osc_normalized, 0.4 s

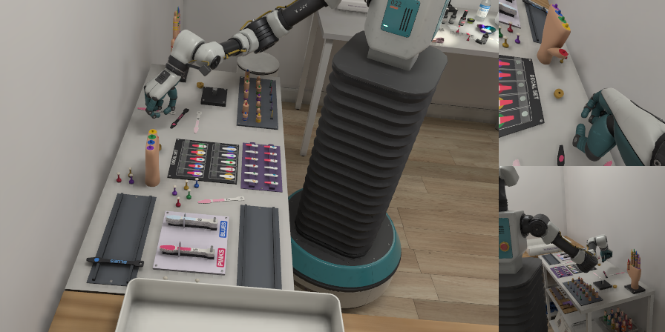R 501 -520 60, 0 0 -100, 95 -32 0, 4, tips 18 33 106, 18 61 108, 6 44 74, -10 40 66, -22 39 59. Base. Camera 1460 202 854, -72 -31 -63, -48 87 11

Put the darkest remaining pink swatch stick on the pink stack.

[-0.278, -0.262, -0.021, -0.001, 0.003, 0.563, 0.91, 0.000, 0.000, 0.000, 0.000, 0.000, 0.000, 0.000, 0.000, 0.000, 0.000, 0.000, 0.000, 0.000, 0.000, 0.000, 0.000, 0.000, 0.000]
